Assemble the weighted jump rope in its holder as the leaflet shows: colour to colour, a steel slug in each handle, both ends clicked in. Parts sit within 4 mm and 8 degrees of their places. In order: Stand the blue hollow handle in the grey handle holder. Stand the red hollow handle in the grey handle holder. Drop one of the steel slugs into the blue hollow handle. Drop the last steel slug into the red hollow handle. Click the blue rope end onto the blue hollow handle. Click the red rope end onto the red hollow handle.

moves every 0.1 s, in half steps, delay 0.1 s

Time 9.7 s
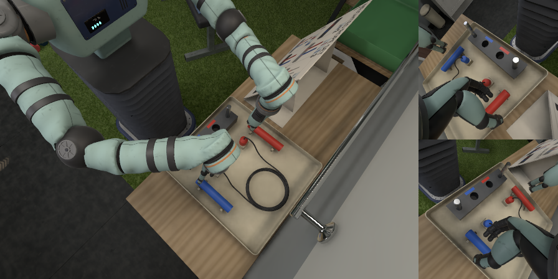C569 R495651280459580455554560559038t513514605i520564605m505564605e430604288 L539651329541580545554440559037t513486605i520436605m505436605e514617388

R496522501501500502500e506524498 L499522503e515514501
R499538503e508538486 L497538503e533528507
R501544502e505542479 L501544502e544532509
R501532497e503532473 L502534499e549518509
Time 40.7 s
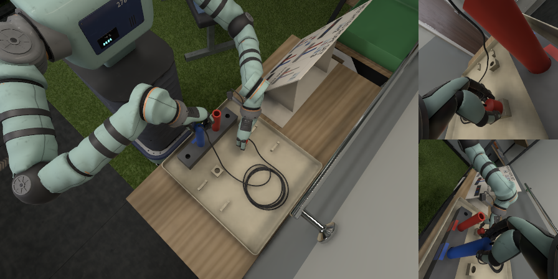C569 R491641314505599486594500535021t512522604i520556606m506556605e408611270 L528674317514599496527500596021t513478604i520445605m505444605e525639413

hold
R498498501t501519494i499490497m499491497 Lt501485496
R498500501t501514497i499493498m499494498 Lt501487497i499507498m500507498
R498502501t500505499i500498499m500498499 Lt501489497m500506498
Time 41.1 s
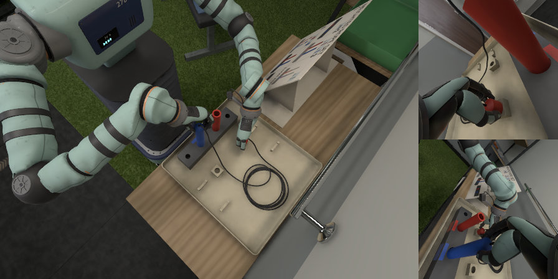C569 R491641314505599486594500535021t512522604i520556606m506556605e408611270 L528674317514599496527500596021t513478604i520445605m505444605e525639413

Rt501500500i500501500m501500500 L499496503t500490497i500506498
R499498503t501499500i500501500m501501500 L499488503t500490498i500505499m500505499
R499500503t500498500i499502500m500502500 L499476503t500491498
Rt500498500i499502500m500503500 L497456503i499504499m500504499
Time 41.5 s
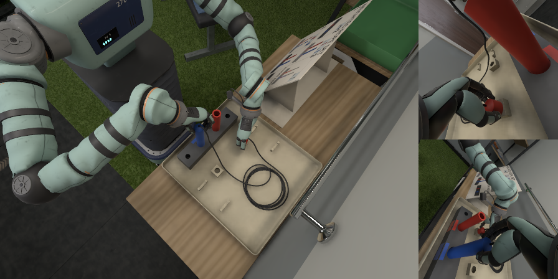C569 R491642314505599486594500535024t512520605i520557606m506557605e407611270 L527673317514599496527500596021t512479604i520446605m505444605e525638413

R498496501t500495500i500507500m500506500 L491438505
R499488503t501494500i500507500m500506500 L480422510
R499478503 L470414516
R496464501t501498500 L466410517
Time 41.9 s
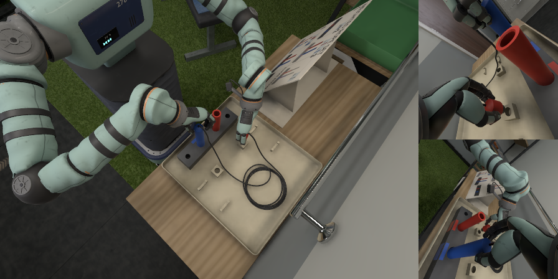C569 R491641314505599486594500535036t512515605i520564606m506563605e408610270 L525659318515599496527500596022t512479604i520445605m505444606e530631413

R493450498m499501500 L465410520e519462493
R480446486t500494500i500506500m499507500 L463414521
R463450476t500489500i501511500m500511500 L460424519t501492498
R444458466e439476485 L457442521
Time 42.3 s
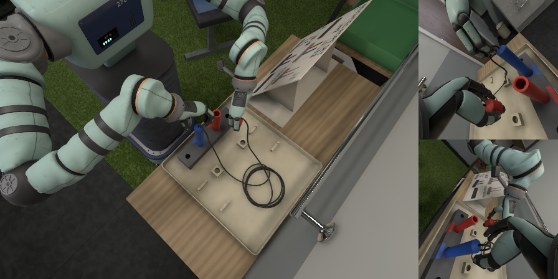C569 R488631312505599486594500535045t513511605i520568606m505568605e404602268 L517641323515599496527500596022t512479604i520445605m505444606e535622412

R430464456e420478486 L453462522
R426466451m500502500e408474490 L449482524
R428468453501500502500 L454496524
R437472460 L467500519
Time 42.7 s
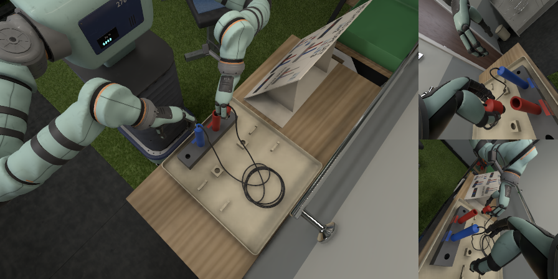C569 R473623302506599486594499535060t513503605i520576606m506575605e384596266 L507634327515599496527500596022t512479604i520445605m505444606e536619413

R447478469 L479500512
R465482477 L490498506
R480488486
R489494494
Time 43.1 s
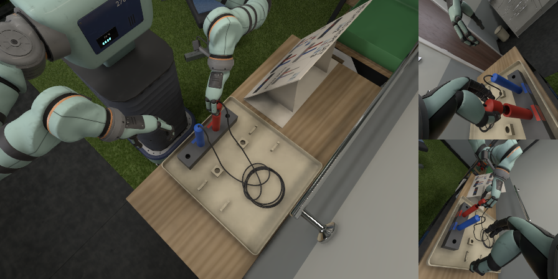C569 R463619296505599486594500535060t513503605i520576606m506575605e373592267 L503635329515599496527500596022t512479604i520445605m505444606e536619413

hold
hold
hold
hold
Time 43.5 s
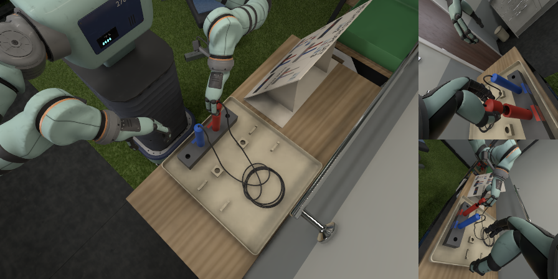C569 R462619295505599487594500535060t513503605i520576606m506575605e372591267 L503635329514599496527500596022t512479604i520445605m505444606e536619413

hold
hold
L501500502t501489498i499505499m500506498
Lt501483495i499508497m500509496
L499504503t502480494i499510497m500510496
